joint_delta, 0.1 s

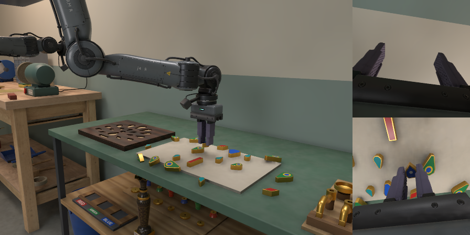R joints 4 5 36 81 -22 -86 -16, 387 -482 60, 0 -1 -100, -2 100 -1, 21. L joints -40 -6 6 135 -10 -15 -3, 414 245 339, 98 -3 -17, 4 100 4, 94. Torso joints 612. Base. Camera -305 -985 323, 72 66 -21, 68 -74 1

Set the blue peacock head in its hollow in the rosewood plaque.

R465462462569457476468480 B500500500
